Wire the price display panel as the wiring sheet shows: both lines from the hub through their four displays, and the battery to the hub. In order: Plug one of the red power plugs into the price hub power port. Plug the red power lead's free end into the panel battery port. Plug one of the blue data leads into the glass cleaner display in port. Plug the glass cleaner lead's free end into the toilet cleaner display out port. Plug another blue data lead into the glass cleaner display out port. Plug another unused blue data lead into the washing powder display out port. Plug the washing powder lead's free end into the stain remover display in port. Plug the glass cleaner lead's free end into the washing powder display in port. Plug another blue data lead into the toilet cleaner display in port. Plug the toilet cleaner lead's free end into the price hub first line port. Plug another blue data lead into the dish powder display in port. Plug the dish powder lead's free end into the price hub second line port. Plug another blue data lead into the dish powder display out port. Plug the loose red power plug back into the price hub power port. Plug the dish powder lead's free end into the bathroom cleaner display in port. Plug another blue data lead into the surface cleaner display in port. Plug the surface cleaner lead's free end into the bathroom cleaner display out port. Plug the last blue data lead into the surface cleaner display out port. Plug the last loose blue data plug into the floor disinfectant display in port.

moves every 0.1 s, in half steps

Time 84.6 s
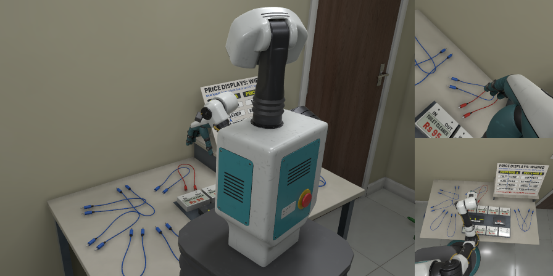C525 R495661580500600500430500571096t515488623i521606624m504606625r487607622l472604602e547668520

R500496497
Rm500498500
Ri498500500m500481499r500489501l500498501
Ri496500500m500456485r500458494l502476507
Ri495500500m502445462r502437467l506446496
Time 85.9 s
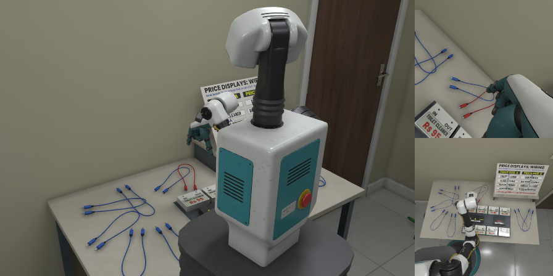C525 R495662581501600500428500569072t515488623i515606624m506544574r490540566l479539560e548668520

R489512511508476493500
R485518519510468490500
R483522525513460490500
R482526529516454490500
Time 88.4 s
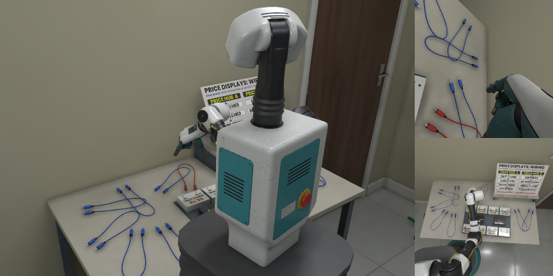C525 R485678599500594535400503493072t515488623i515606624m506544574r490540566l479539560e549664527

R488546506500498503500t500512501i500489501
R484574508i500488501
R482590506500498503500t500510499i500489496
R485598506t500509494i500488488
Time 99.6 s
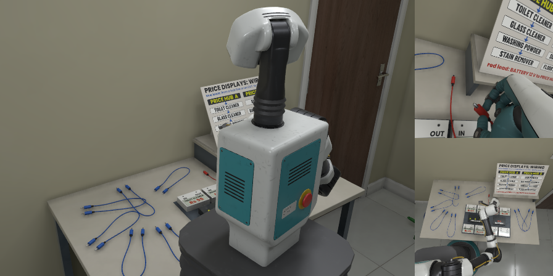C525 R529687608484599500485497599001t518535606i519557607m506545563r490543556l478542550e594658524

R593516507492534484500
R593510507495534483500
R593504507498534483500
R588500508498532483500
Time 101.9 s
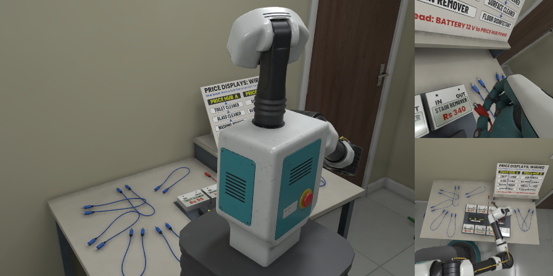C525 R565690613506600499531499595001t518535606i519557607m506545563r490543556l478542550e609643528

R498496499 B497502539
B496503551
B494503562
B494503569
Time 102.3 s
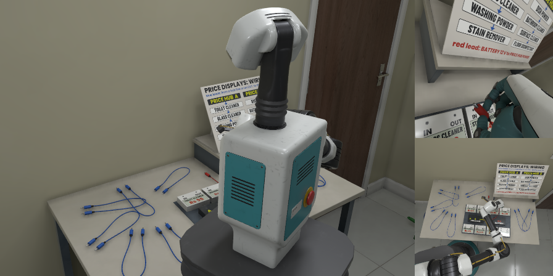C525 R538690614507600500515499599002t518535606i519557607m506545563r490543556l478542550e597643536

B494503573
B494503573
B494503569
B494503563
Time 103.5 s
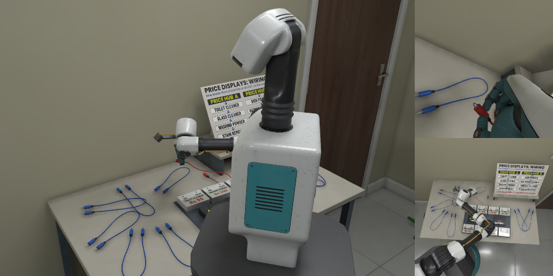C525 R473690600506600503476499597001t518535606i519557607m506545563r490543556l478542550e557643551

B502498559
B502498567
B502498573
B502498575
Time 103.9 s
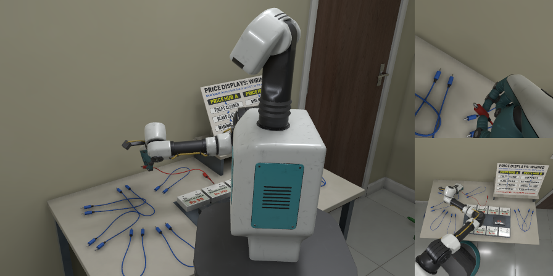C525 R441690586505600504457499590001t518535606i519557607m506545563r490543556l478542550e534643555

B502498572
B502498566
B502498558
B501498546
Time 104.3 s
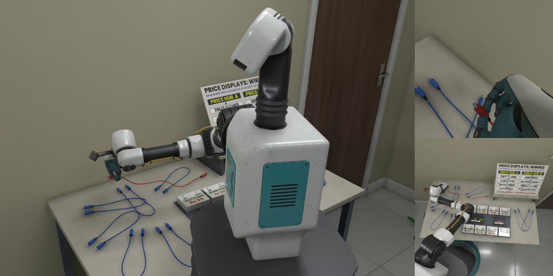C525 R414690567504600505441499581001t518535606i519557607m506545563r490543556l478542550e511643553

B501499534
B501499518
hold
hold
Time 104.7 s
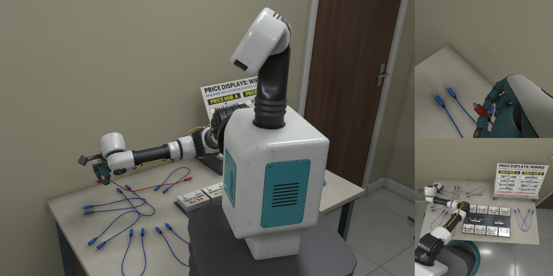C525 R408690562504600505437499578001t518535606i519557607m506545563r490543556l478542550e503643552

hold
hold
hold
hold
R501500518503504500500
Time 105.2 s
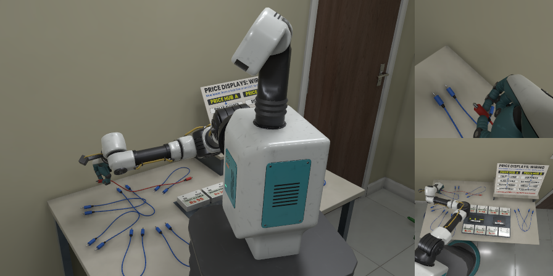C525 R408690562504600505437499578001t518535606i519557607m506545563r490543556l478542550e503643552

R501502544508510499500
R502502568514516498500
R507502582519518495500t500505498
R516500589523518493500t500507497i501494497
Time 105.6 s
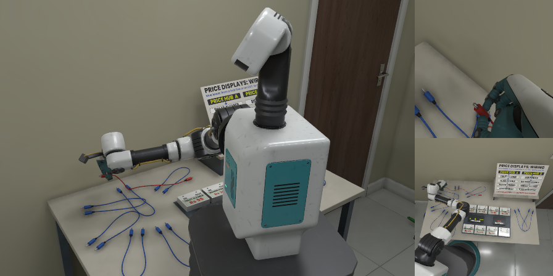C525 R409691576507599513445493583001t518535606i519557607m506545563r490543556l478542550e501644551

R526500587526516490500t500508496i501492496
R538500584528514487500t500509496
R548502578526514483500t501510495i502490495
R557506570523512480500t501511495i502489494
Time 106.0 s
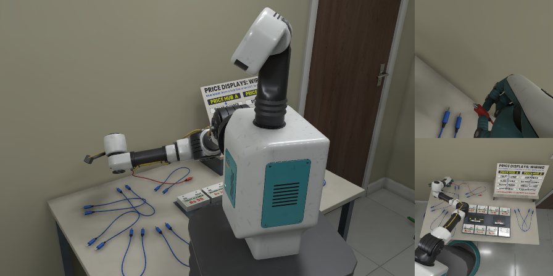C525 R416692594518594530453482586001t517535606i518557608m506545563r490543556l478542550e501645551

R565514564517510478500t501511494
R571528556506512479500t501512494i502488493
R570538547495514483500t501508496i502492495
R563546540486518492500t501507497i500493496
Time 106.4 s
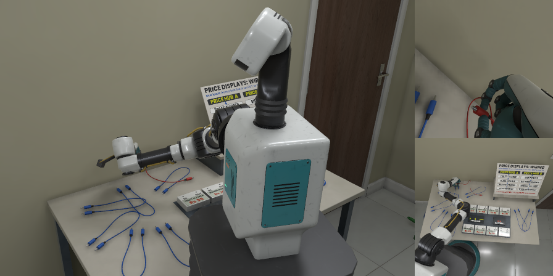C525 R431698607534588532458484589000t517536606i523556608m506545563r490543556l478542550e504643553

R555550533481522498500t502505498i497494496
R541546525481524505500
R528542519483522509500t501507497i501493496
R516534512485518509500t501509496i502492495
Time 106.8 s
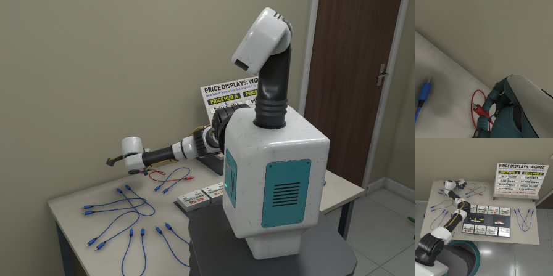C525 R440708613536592514473496596001t518535606i518557608m506545563r490543556l478542550e503643552

R506528505489514507500t501507497i502493496
R501514498495508503500t501506498i501494497
Rt501505498
hold
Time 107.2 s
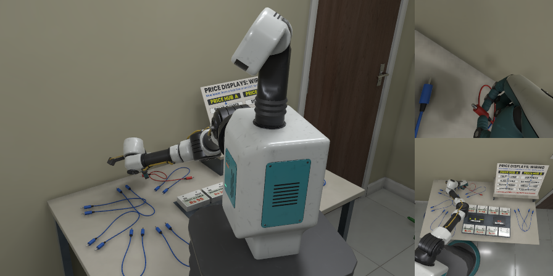C525 R440713613534594507480500598001t518535607i519557608m506545563r490543556l478542550e501645550

R502496497
hold
R501504498
R501518498
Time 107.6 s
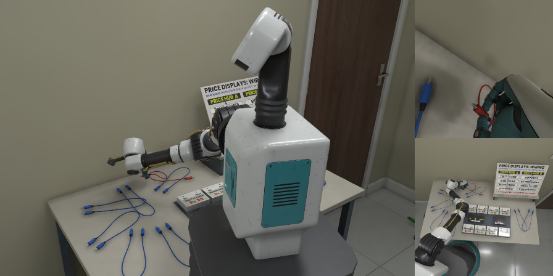C525 R441713613534594507480500598001t518535607i519557608m506545563r490543556l478542550e500645550

R500532497
R501534496
R501530496
R502522497
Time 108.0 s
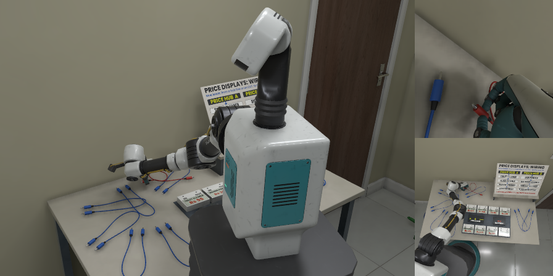C525 R441721613534594507480500598001t518535607i519557608m506545563r490543556l478542550e496650545

R501512496
R502506497
Rt500503499i500497499
Rt500501500i500499500
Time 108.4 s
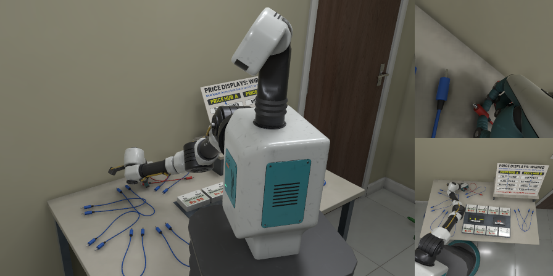C525 R440723613534594507480500598001t518535607i519557608m506545563r490543556l478542550e495652543

Rt500498500i500502500
Rt500496500i500504500
Rt500494501i499507499m500499503r500499502l500499501
Rt500495500m500500506r500500504l501498505
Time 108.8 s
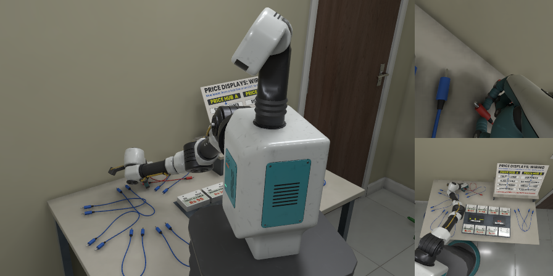C525 R440723613534594507480500598007t518530607i518561608m506544564r490543556l478542551e495652543

Rt500499500m500500506r500499505l500499504
Rt500501499m500500506r500499503l501498504
R501490498m500499505r500497504l500499504
R501478498m500499504l501499504
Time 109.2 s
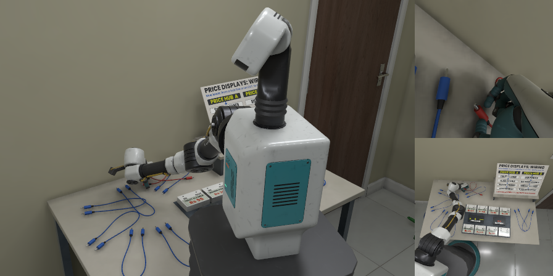C525 R441723613534594507480500598010t518529607i518565608m506544571r490542561l479539556e495652543

R501462498i500499500m500500502r500499503
R501448498m500500501r500500502
R502440497r500500502l500500501
R502436497
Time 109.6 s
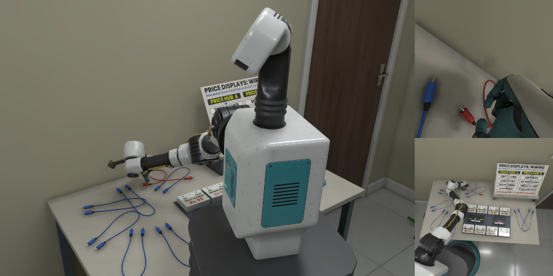C525 R441714613534594507479500598009t518530606i518564608m506543574r490540565l479539559e500646549

R501450496
R500472497
hold
hold
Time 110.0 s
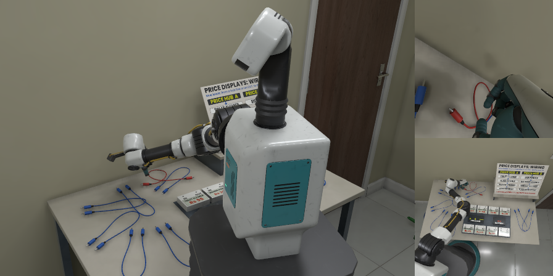C525 R440708613534594507480500598009t518530606i518564608m506543574r490540566l479539560e502641553

hold
R491480485498496499500
R479464471498492499500
R456468450496484499500
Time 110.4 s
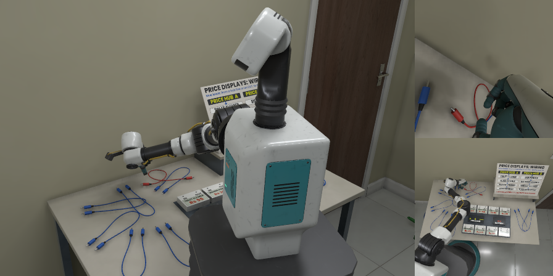C525 R438705611534594507477501597009t518530606i518564608m506543574r490540566l479539560e502639554

R439484432496478499500
R424496422494474501500
R421498422496474502500
R423496424497476500500
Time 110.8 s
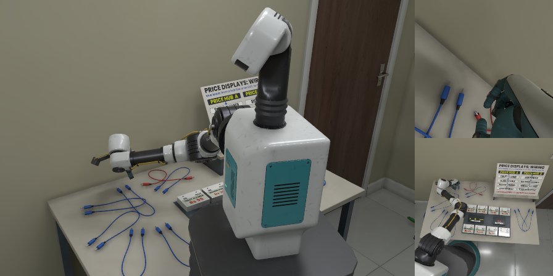C525 R424704597532594510460504592009t518530606i518564608m506543574r490540566l479539560e496647547

R424492425499476502500
R423484424500478503500
R424478425500478503500
R427474425500478503500
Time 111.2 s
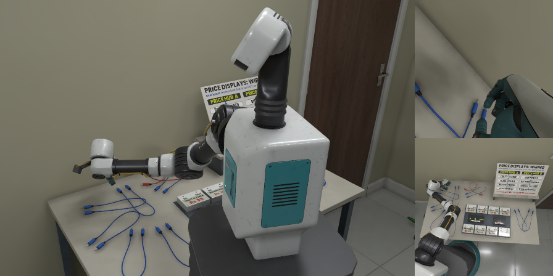C525 R407702581529594515446504584009t518530606i518564608m506543574r490540566l479539560e486655535

R429468426502478504500
R431462426503480502500
R433456427503482502500
R439454432503482502500
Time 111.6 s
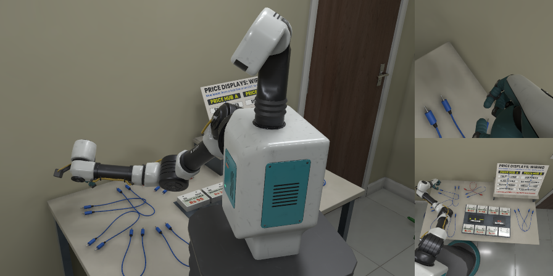C525 R392695566525595520434502575009t518530606i518564608m506543574r490540566l479539560e475657523

R447452438505484504500
R460458451505488504500
R471464462503490502500
R486478479
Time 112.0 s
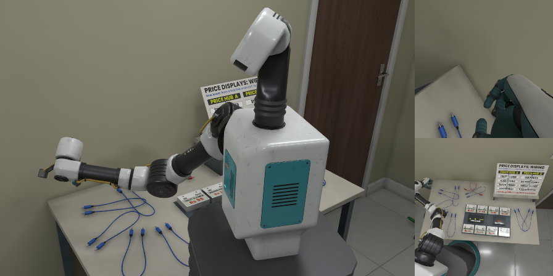C525 R382686556521594525427498568009t518530606i518564608m506543574r490540566l479539560e468656515

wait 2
R503496500
hold
R504494498
hold
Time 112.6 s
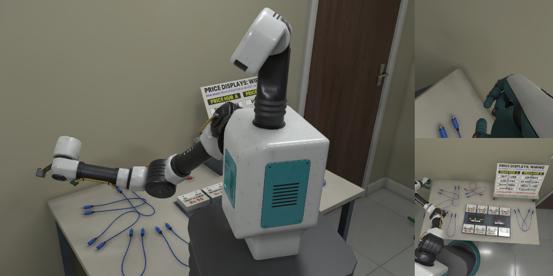C525 R382685555521594525427498568009t518530606i518564608m506543574r490540566l479539560e468656514

hold
hold
B498499496
B493498482
B486496464
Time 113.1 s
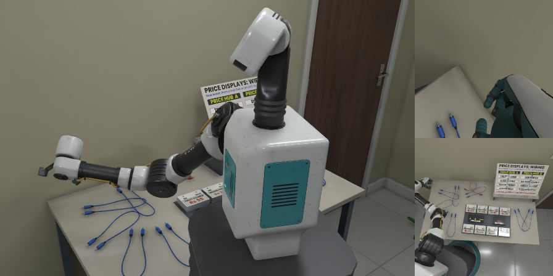C525 R383686557521594525427498569009t518530606i518564608m506543574r490540566l479539560e470656516

B480495450
B477494441
B477493441
B480494448
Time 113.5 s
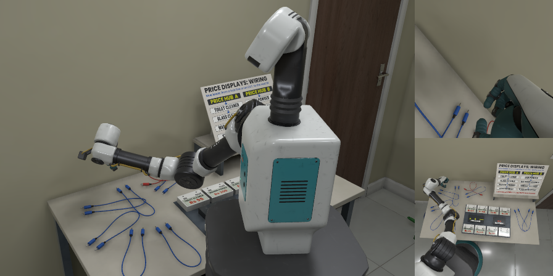C525 R411685582525594522439498579009t518530606i518564608m506543574r490540566l479539560e492656530

B485496461
B492498479
B496498487
B493496478
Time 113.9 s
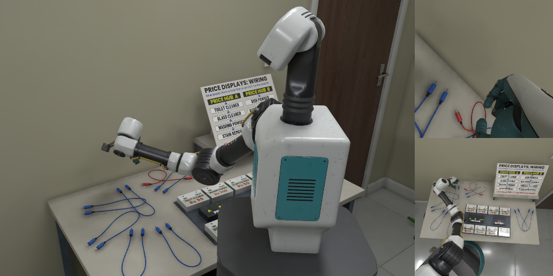C525 R431685596527595519447498585009t518530606i518564608m506543574r490540566l479539560e503656534

B487492462
B481489447
B479488441
B479488441
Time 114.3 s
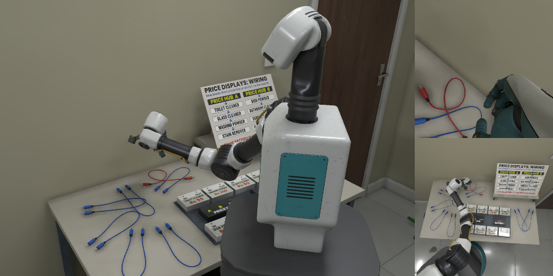C525 R461686615529594515460498591009t518530606i518564608m506543574r490540566l479539560e524656544

B483490451
B488494466
B495498485
hold
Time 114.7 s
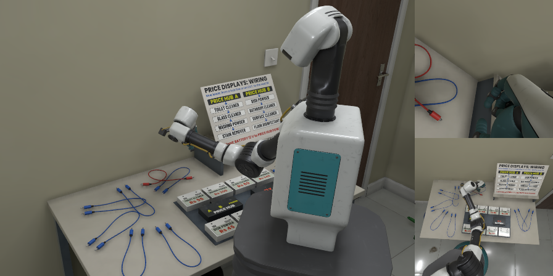C525 R485685625530595512469498595009t518530606i518564608m506543574r490540566l479539560e539656547

hold
hold
hold
hold
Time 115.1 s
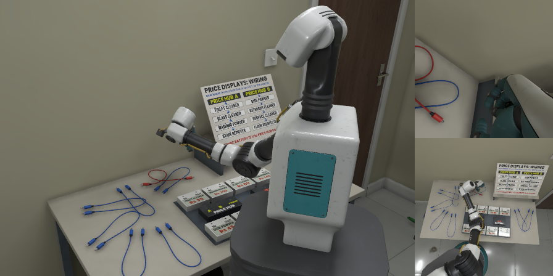C525 R483686625531594512469498595009t518530606i518564608m506543574r490540566l479539560e539656547

hold
hold
hold
hold
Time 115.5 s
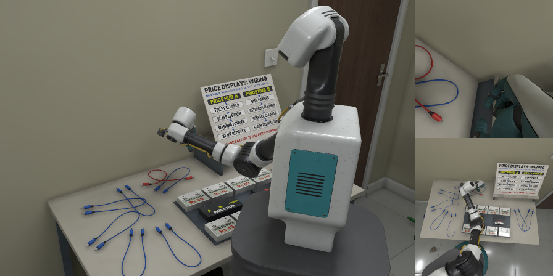C525 R484685625531594512469498595009t518530606i518564608m506543574r490540566l479539560e539656547

hold
R502500497
R502512497e500516503
R502530497e500534503
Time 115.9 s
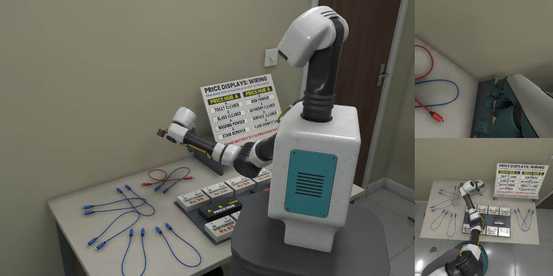C525 R484686625531594512469498595009t518530606i518564608m506543574r490540566l479539560e539657547

R502548497e500548503
R501552498e500548503
R501542498e500544503
R501534498e501542506
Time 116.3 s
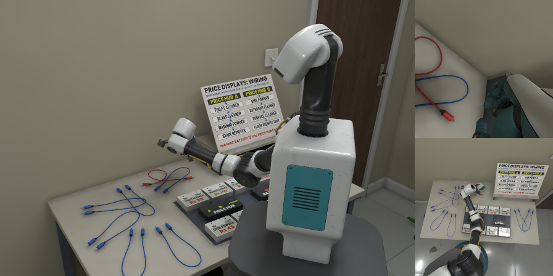C525 R484698625531594512469498595009t518530606i518564608m506543574r490540566l479539560e539667547

R501532498e501542506
R501530498e501542506
R500518497e501538508
hold
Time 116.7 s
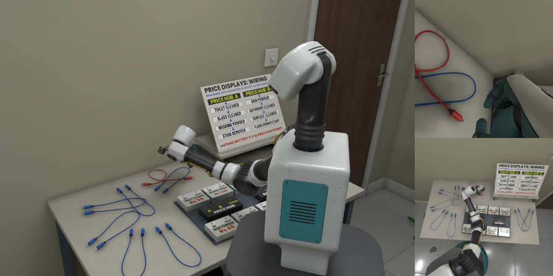C525 R484705625531594512469498595009t518530606i518564608m506543574r490540566l479539560e539676548

hold
hold
hold
R502500497
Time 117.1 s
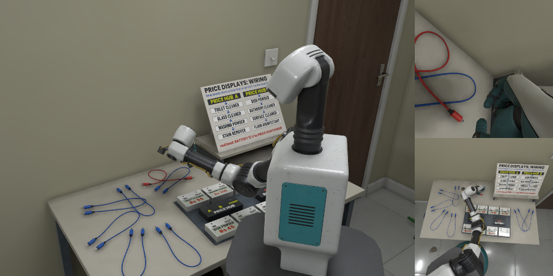C525 R484704625531594512469498595009t518530606i518564608m506543574r490540566l479539560e539677549

hold
R503496500500500497500
R502492501499500494500
R502492501499500494500
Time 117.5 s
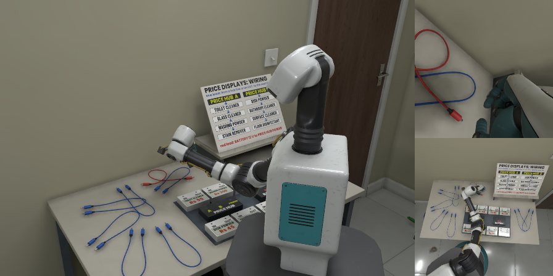C525 R484704625532594512469499595009t518530606i518564608m506543574r490540566l479539560e538676549

hold
R502496497
hold
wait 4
R503498500
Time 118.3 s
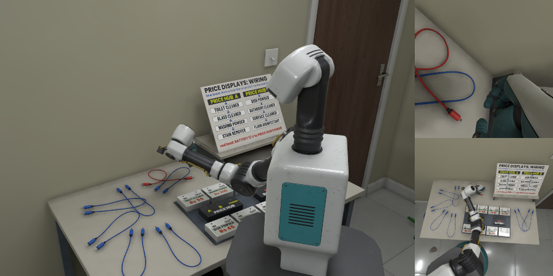C525 R484704626534593511469500595009t518530606i518564608m506543574r490540566l479539560e538676549

hold
hold
hold
R499504494502500491500
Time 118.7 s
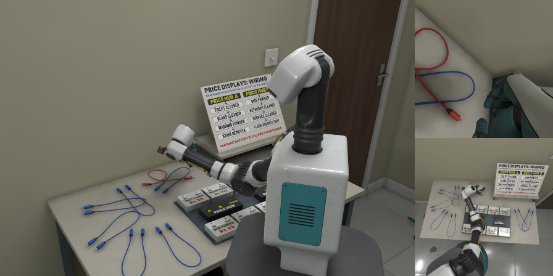C525 R484704626534593511469500595009t518530606i518564608m506543574r490540566l479539560e538676549

R499514494504500482500
R497522495507500478500
R497528495509500476500
R497532495507500475500
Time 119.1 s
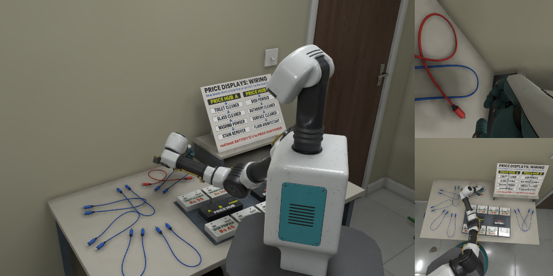C525 R484710625549586515469501595009t518530606i518564608m506543574r490540566l479539560e531675545

R498534496509500476500
R498534496507500478500
R499536494508500481500
R501532496506500489500
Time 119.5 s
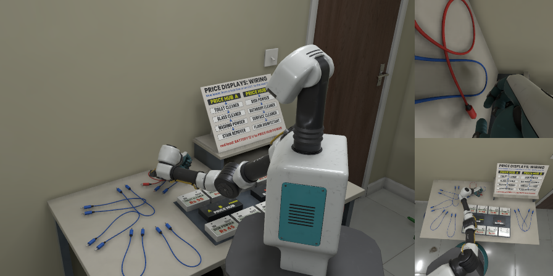C525 R484717625561577519470501595009t518530606i518564608m506543574r490540566l479539560e523673541

R501530496
R502522497500500500500
R502514497
R501508498
